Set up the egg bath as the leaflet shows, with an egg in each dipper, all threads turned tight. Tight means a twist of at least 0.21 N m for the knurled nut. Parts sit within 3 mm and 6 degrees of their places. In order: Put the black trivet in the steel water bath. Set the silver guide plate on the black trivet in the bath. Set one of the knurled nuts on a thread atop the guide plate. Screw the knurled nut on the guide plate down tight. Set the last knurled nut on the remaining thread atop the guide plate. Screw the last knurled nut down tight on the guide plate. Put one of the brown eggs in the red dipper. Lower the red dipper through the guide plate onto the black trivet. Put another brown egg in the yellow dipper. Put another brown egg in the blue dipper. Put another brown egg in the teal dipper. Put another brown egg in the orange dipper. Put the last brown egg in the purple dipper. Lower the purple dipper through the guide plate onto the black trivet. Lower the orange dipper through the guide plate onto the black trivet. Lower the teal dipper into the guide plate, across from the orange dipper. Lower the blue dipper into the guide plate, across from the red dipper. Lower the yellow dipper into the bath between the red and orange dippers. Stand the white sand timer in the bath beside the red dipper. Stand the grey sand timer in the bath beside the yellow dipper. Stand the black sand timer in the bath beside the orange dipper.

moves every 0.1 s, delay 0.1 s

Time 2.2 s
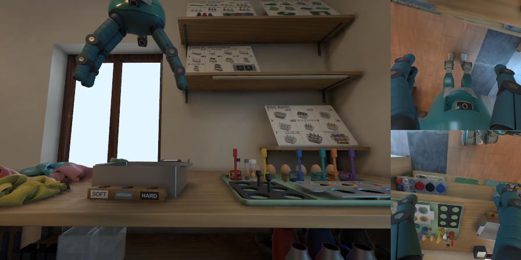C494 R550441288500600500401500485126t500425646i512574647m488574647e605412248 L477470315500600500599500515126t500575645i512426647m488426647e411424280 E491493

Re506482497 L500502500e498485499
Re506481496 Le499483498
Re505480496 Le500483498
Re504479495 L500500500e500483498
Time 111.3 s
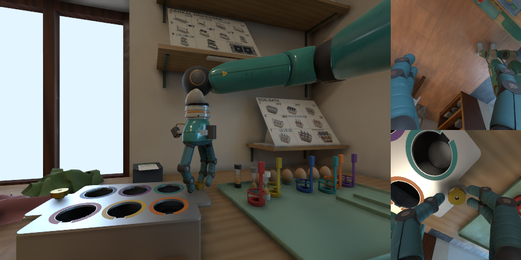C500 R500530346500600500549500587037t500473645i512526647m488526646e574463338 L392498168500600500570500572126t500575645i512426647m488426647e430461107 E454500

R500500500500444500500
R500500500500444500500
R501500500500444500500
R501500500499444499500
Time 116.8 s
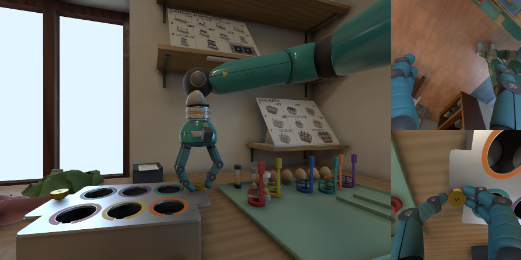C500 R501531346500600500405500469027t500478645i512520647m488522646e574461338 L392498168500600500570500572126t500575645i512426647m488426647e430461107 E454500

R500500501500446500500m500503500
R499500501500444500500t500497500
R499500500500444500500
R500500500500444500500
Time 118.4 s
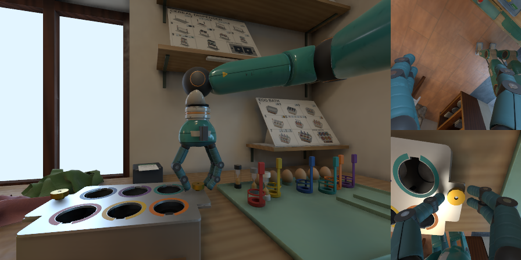C500 R500531346500600500591500542037t500473645i512526647m488526647e574463338 L392498168500600500570500572126t500575645i512426647m488426647e430461107 E454500

R500500499500444500500
R500500500500444500500
R501500500500444499500e500498500
R501500500500444499500
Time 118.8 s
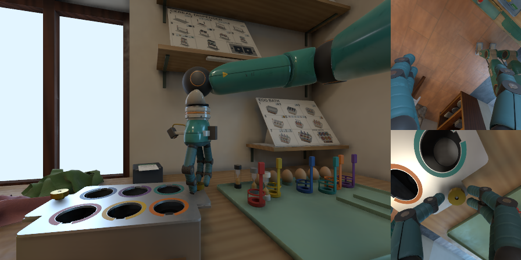C500 R500531346500600500530500595037t500473645i512526647m488526647e574464338 L392498168500600500570500572126t500575645i512426647m488426647e430461107 E454500

R500499500500444500500
R500500500499444500500
R501500500499445500500
R501500500500445500500t500504500i500496500m500496500
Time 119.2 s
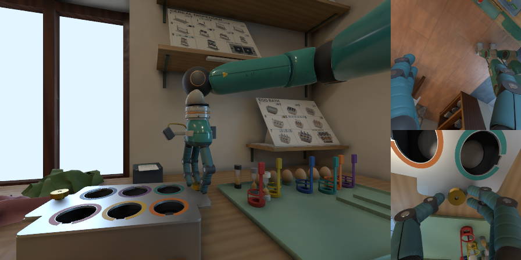C500 R500530346500600500450500587037t500473645i512526647m488526647e574464338 L392498168500600500570500572126t500575645i512426647m488426647e430461107 E454500

R500500501500444500500t500505500i500495500m500495500e500498500
R500500501500448499500
R500499501500467500500t500505500i500495500m500495500
R500499500500487500500t500502500i500498500m500498500
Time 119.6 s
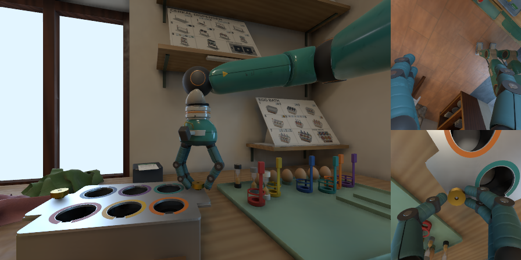C500 R500530346500600500404500528028t500477645i512522647m488522647e574463338 L392498168500600500570500572126t500575645i512426647m488426647e430461107 E454500

Rt500505499i500496499m500496499
Rt500508497i500494498m500494498
hold
Rt500508497i500494498m500494498
R500500500m500495499
hold
R500500500500504500500t500507498
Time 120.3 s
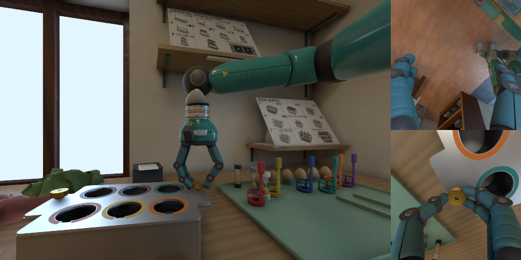C500 R500530346500600500403500523021t500480645i512519646m488518646e574463338 L392498168500600500570500572126t500575645i512426647m488426647e430461107 E454500

R500500500500523500500
R500500500500544500500
R500500499500554500500
R500500499500556500500
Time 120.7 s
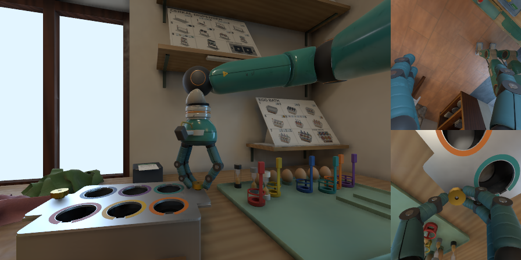C500 R501530346500600500416500554021t500480645i512519646m488518646e574463338 L392498168500600500570500572126t500575645i512426647m488426647e430461107 E454500

R499500500500556500500e500497500
R499500500501557500500
R500500500501557500500
R500500500500556501500
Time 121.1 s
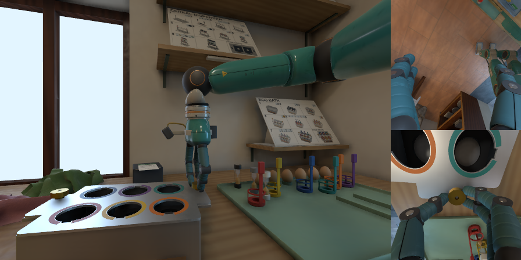C500 R500530346500600500483500599021t500480645i512519646m488518646e574463338 L392498168500600500570500572126t500575645i512426647m488426647e430461107 E454500

R500500500500556501500
R500500500501557500500
R500500500501556500500e498497500
R500500500500556500500
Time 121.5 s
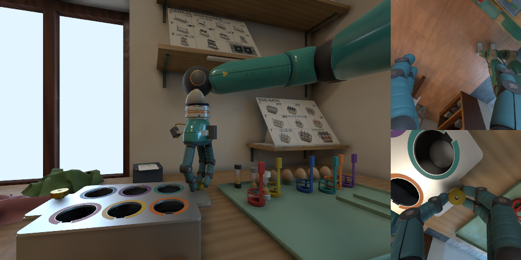C500 R500530346500600500561500579021t500480645i512519646m488518646e574463338 L392498168500600500570500572126t500575645i512426647m488426647e430461107 E454500

R500500500500557500500
R500501500500556500500
R500500501500556500500
R500500500500556500500e499497500
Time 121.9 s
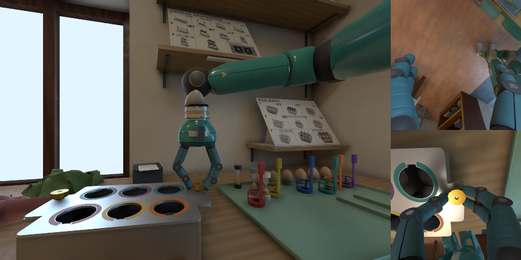C500 R500531346500600500600500508021t500480645i512519646m488518646e574463338 L392499168500600500570500572126t500575645i512426647m488426647e430461107 E454500

R500500500501557500500
R501500500501556500500
R501500500500556500500
R501500500500557500500
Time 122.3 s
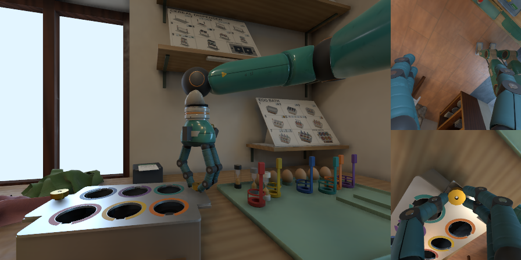C500 R500531346500600500573500432021t500480645i512519646m488518646e574462338 L392498168500600500570500572126t500575645i512426647m488426647e430461107 E454500

R501500500500557500500
R501500500500556500500e499496500
R501500500501556500500
R501500500501556500500
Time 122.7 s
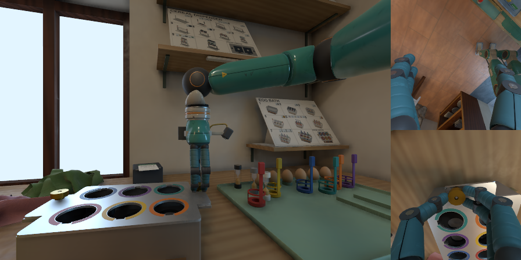C500 R500531346500600500499500400021t500480645i512519646m488518646e574462338 L392498168500600500570500572126t500575645i512426647m488426647e430461107 E454500

R501500499500557501500
R501500499500557501500
R500500499500556500500
R500500499500552500500
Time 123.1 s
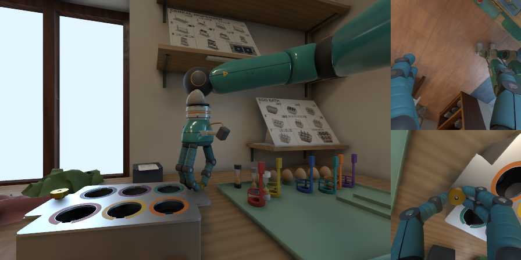C500 R500530346499600500425500434021t500480645i512519646m488518646e574461338 L392498168500600500570500572126t500575645i512426647m488426647e430461107 E454500

R500500500500534500500
hold
hold
R500500500500500500500
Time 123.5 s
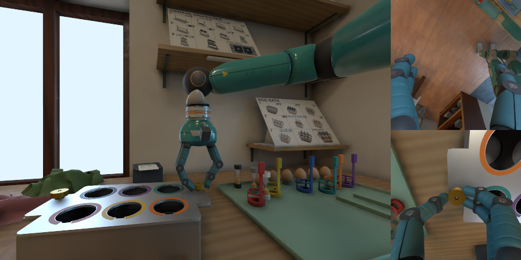C500 R500530346500600500402500478021t500480645i512519646m488518646e574462338 L392498168500600500570500572126t500575645i512426647m488426647e430461107 E454500

hold
Rt500506498i500496499
R500500500500499500500t500502500i500499500m500499500
R500500500500498500500t500499500i500501500m500501500
R500500500500498500500t500498500i500502500m500502500
R500501500500494500500t500497500i500503500m500504500e499497500
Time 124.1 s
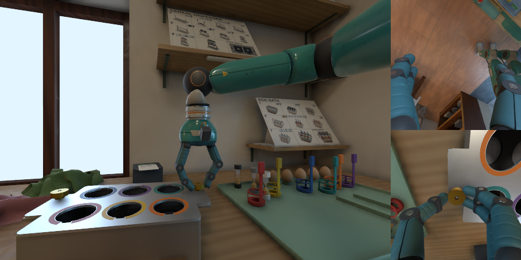C500 R500530346500600500403500477023t500479645i512520646m488519646e574462338 L392498168500600500570500572126t500575645i512426647m488426647e430461107 E454500

R500501500500475500500t500496500i500504500m500505500
R500500500500455500500t500495500i500505500m500506500
R500500500500446500500m500505500
R499499501500444500500
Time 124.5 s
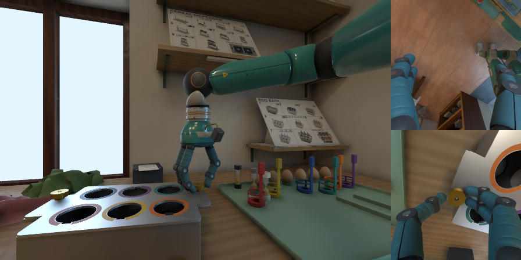C500 R501531346500600500423500436033t500474645i512524646m488524646e574462338 L392499168500600500570500572126t500575645i512426647m488426647e430461107 E454500

R499500501500444499500
R499501500500444499500t500499500e498499501
R500500500500443500500
R500499500499443500500
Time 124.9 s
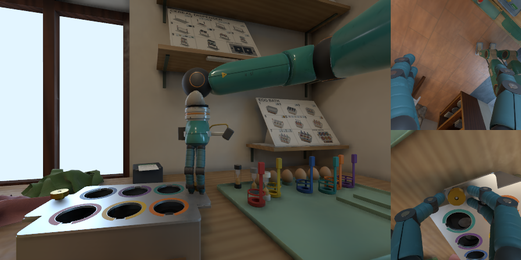C500 R500531346500600500495500400036t500473645i512526646m488526646e574462338 L392498168500600500570500572126t500575645i512426647m488426647e430461107 E454500

R500500500499444500500
R499501500500444500500
R499500499500444500500
R499500499500443500500e500498500
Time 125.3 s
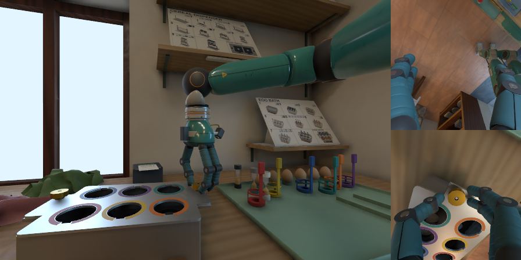C500 R500531346500600500571500430037t500472645i512526646m488526646e574463338 L392498168500600500570500572126t500575645i512426647m488426647e430461107 E454500

R500500499500444500500
R500500500500444500500
R500500500500443499500
R500500499499444500500
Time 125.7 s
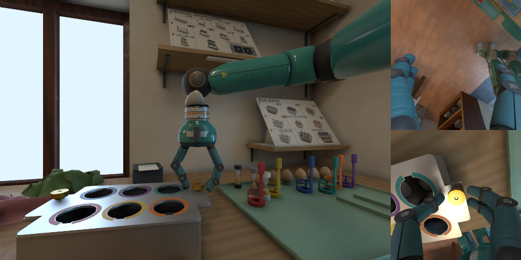C500 R500531346500600500600500506037t500472645i512526646m488526646e574463338 L392498168500600500570500572126t500575645i512426647m488426647e430461107 E454500

R500500499499444500500
R501500500500444500500
R500500500500443500500e500498500
R501500499500443500500
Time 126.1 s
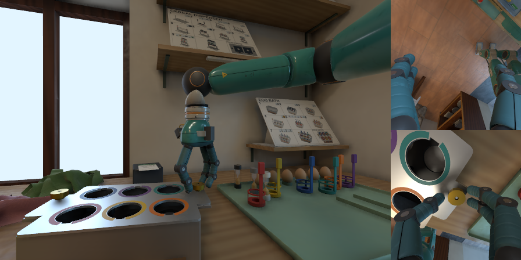C500 R500531346500600500563500577037t500472645i512526646m488526646e574464338 L392498168500600500570500572126t500575645i512426647m488426647e430461107 E454500

R500500499500443500500
R501500500500444500500
R501500500499444499500
R501499501499444499500t500504500i500497500m500496500
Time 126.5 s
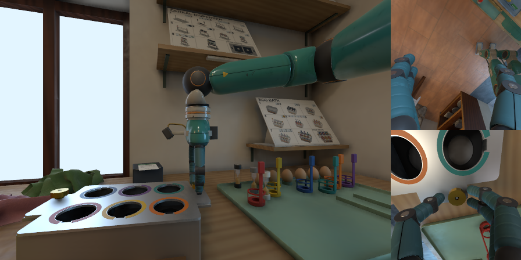C500 R500530346500600500485500599037t500472645i512526646m488526646e574463338 L392498168500600500570500572126t500575645i512426647m488426647e430461107 E454500

R500500500500443500500t500512500i500489500m500488500e499499500
R500500500500447500500
R500500500500467500500t500503500i500498500m500498500
Rt500508496i500496498m500495497
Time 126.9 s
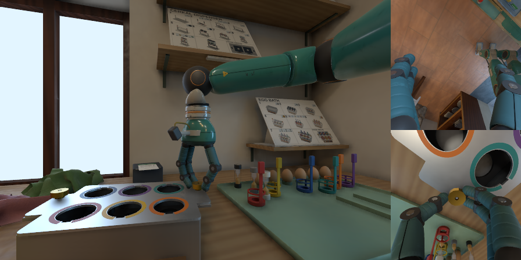C500 R500530346500600500420500560022t500479646i512519647m488519647e574463338 L392498168500600500570500572126t500575645i512426647m488426647e430461107 E454500

R500501501500498500500t500516493i500490496m500488495
Rt500520491i500486495m500485494
hold
Rt500520491i500486495m500484494
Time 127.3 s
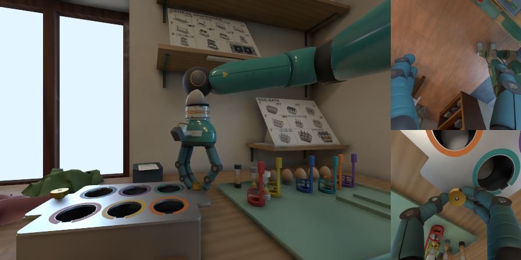C500 R500530346500600500417500556020t500481645i512517646m488518646e574463338 L392498168500600500570500572126t500575645i512426647m488426647e430461107 E454500

hold
Ri500487496
R500499501500504500500
R500499501500524500500
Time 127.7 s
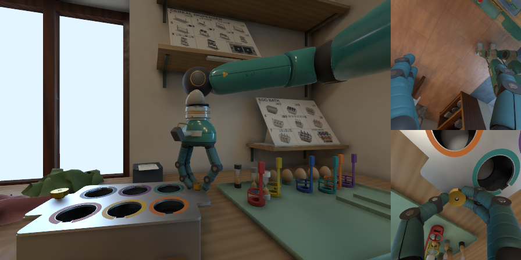C500 R500530346500600500417500556020t500481645i512517646m488518646e574463338 L392498168500600500570500572126t500575645i512426647m488426647e430461107 E454500

R500500501500545500500
R500500501500555500500
R500500501500557500500e498497500
R500500501501558500500
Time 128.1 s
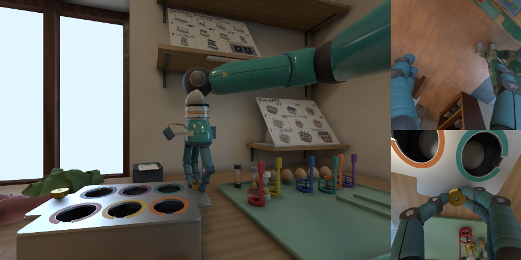C500 R500530346500600500466500594020t500481645i512517646m488518646e574464338 L392498168500600500570500572126t500575645i512426647m488426647e430461107 E454500

R500500501501558500500
R500500501500557500500
R500500501500557500500
R500500501500558500500e499497500
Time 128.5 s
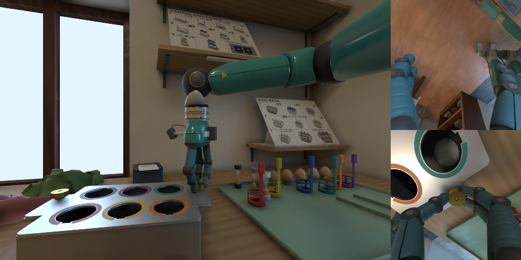C500 R500531346500600500548500588020t500481645i512517646m488518646e574464338 L392498168500600500570500572126t500575645i512426647m488426647e430461107 E454500

R501500501500557500500
R501500501500557500500
R501500501501555500500
R501500501501546500500
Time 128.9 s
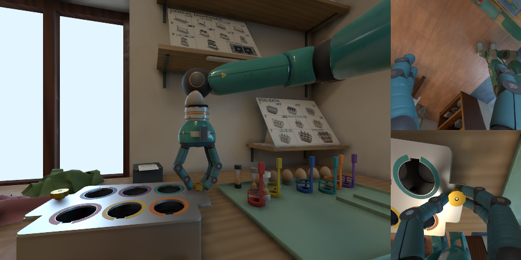C500 R500531346500600500597500523020t500481645i512517646m488518646e574463338 L392498168500600500570500572126t500575645i512426647m488426647e430461107 E454500

R501500501500537500500
R501500501500532500500t500517493i500490496m500486495
R500500500500531500500t500515494i500492497m500488496
R500499500500530500500t500517494i500490497m500487496e499496500
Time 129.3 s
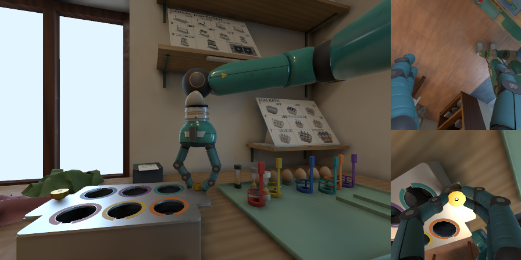C500 R500531347500600500595500469020t500481645i512516646m488518646e574463338 L392498168500600500570500572126t500575645i512426647m488426647e430461107 E454500

R500499500500530500500t500515494i500491497m500488496
R500500500501531500500t500514495i500493497m500489496
R501500500501531500500i500492497
R501500500500531501500
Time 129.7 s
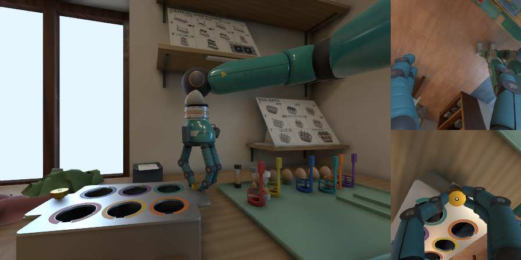C500 R500530347500600500572500430020t500481645i512517646m488519646e574462338 L392498168500600500570500572126t500575645i512426647m488426647e430461107 E454500

R500500500500531501500t500516494i500491497m500486496
R500500500500530500500t500517493i500489496m500485495
R500500500500530500500t500519492i500488495m500483494
R500500500500531500500
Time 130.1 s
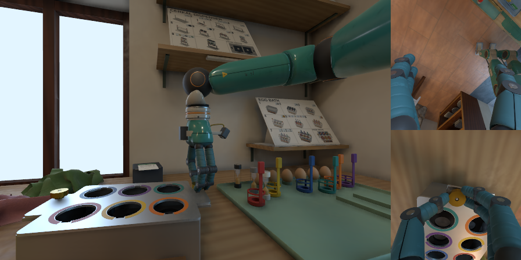C500 R500531347500600500535500406019t500482645i512516646m488520646e574462338 L392498168500600500570500572126t500575645i512426647m488426647e430461107 E454500

R500500500500530500500m500482494
R499499500500523500500i500489496m500482493
R499499500500515500500
R499499500501511500500
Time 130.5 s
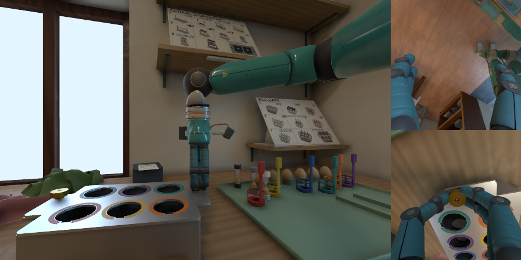C500 R501531347500600500498500400018t500482645i512515645m488520646e574462338 L392498168500600500570500572126t500575645i512426647m488426647e430461107 E454500

R499499500501511500500e499496500
R499499500500511500500
R499499501500511500500i500491497m500481493
R500500500500498500500
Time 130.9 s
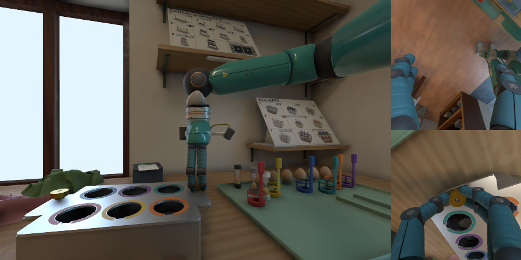C500 R501531347500600500483500401018t500482645i512514645m488520646e574461338 L392498168500600500570500572126t500575645i512426647m488426647e430461107 E454500

hold
hold
hold
hold
R500500500500508500500
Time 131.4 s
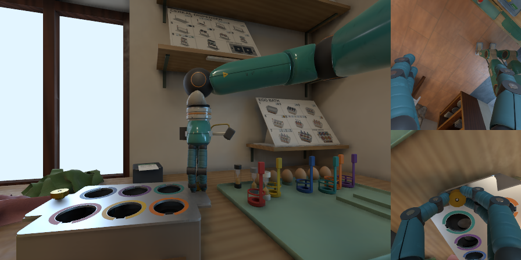C500 R501531347500600500487500401018t500482645i512514645m488520646e574462338 L392498168500600500570500572126t500575645i512426647m488426647e430461107 E454500

R500500500500515500500
R500500500500512500500
hold
hold
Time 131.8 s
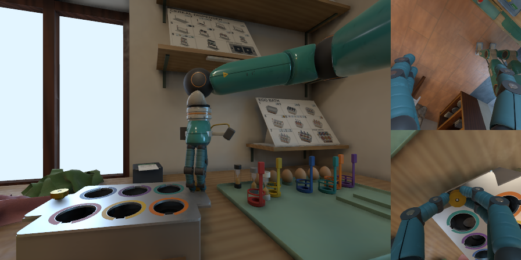C500 R501531347500600500473500404018t500482645i512514645m488520646e574462338 L392498168500600500570500572126t500575645i512426647m488426647e430461107 E454500

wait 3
Rt500510497i500496499m500490497
Rt500499500i500499500m500499500
Rt500498500i500501500m500501500
R499500500t500497500i500503500m500502500
Rt500497500i500504500m500503500
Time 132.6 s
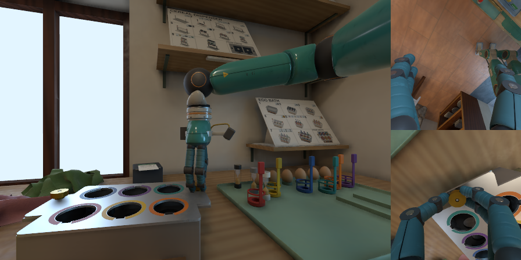C500 R501531346500600500473500404021t500480645i512514646m488522647e574462338 L392498168500600500570500572126t500575645i512426647m488426647e430461107 E454500

Rt500495500i500509500m500505500
Rt500495500i500510501
Ri500511501m500502500
Ri500505501
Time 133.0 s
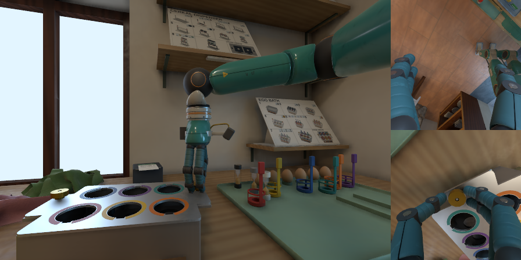C500 R501531347500600500472500404032t500475645i512522646m488526647e574462338 L392498168500600500570500572126t500575645i512426647m488426647e430461107 E454500

Ri500501500
hold
hold
Ri500499500
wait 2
R500491500
R502482502t500495500i500504500m500504500
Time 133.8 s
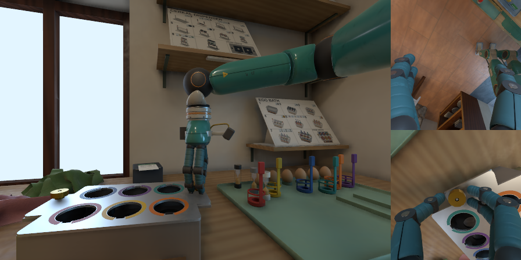C500 R501530346500600500472500404036t500473645i512526646m488526647e574462338 L392498168500600500570500572126t500575645i512426647m488426647e430461107 E454500

R509474510500498500500t500494500i500506500m500506500
R519473521500497500500t500494500
R531479534500495500500
R539487543500493501500
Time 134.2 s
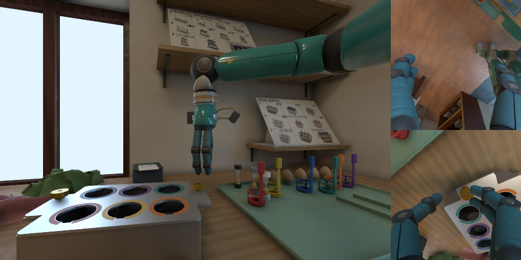C500 R507520353500600500476500403047t500468645i512531646m488532647e578459336 L392498168500600500570500572126t500575645i512426647m488426647e430461107 E454500

R543490547500492501500
R544491548501492500500
R544491548501492500500
R544491548500492500500
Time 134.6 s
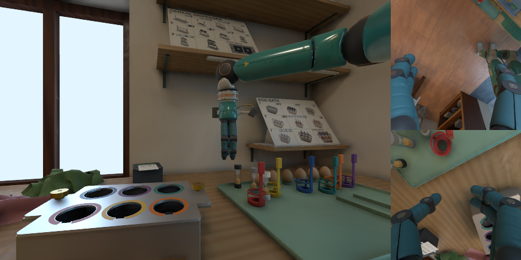C500 R525515373499600500487500401048t500467645i512532646m488532647e587456331 L392498168500600500570500572126t500575645i512426647m488426647e430461107 E454500

R544491547500492500500
R544491548501492500500
R543493548501492500500
R542498547500493500500e480508512
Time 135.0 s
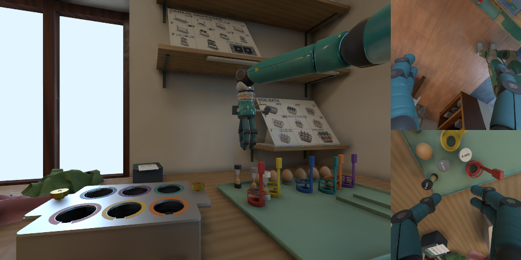C500 R544511394497600500498500400048t500467645i512532646m488532647e587457331 L392498168500600500570500572126t500575645i512426647m488426647e430461107 E454500

R539514543500493500500e475512515
R533530537501494500500
R522543525501496499500
R511545513501497499500 L500499500
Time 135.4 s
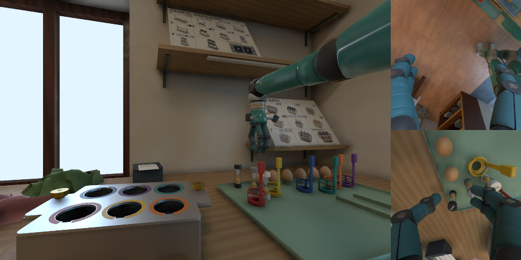C500 R559519411496600499507499400048t500467645i512532646m488532647e577463337 L392498168500600500570500572126t500575645i512426647m488426647e430461107 E454500

R504538505
R501526501
R500513500
hold
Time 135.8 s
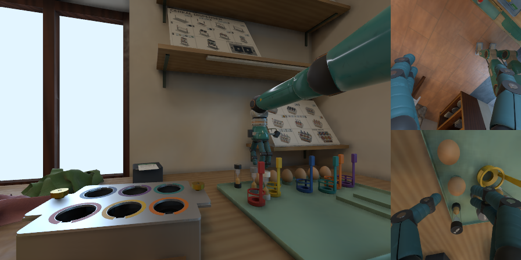C500 R561533413497600499509500400048t500467645i512532646m488532647e574470339 L392498168500600500570500572126t500575645i512426647m488426647e430461107 E454500

hold
hold
R498506500
R498512499
R497517499
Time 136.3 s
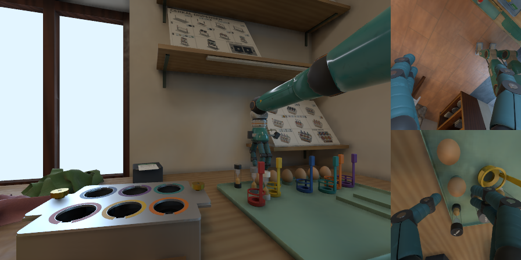C500 R561535413497600500509500400048t500467645i512532646m488532647e574470339 L392498168500600500570500572126t500575645i512426647m488426647e430461107 E454500

R498518500
R499517500
R500514500
R500508500
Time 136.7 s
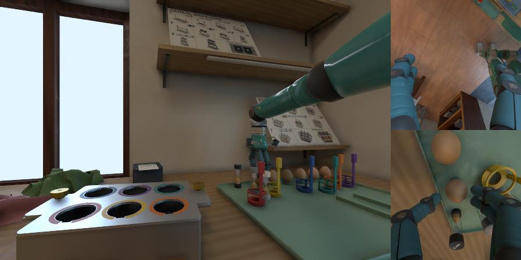C500 R560542412497600499509500400048t500467645i512532646m488532647e574473340 L392498168500600500570500572126t500575645i512426647m488426647e430461107 E454500

hold
hold
Rt500504500i500496500m500495500
Rt500512500i500488500m500488500
hold
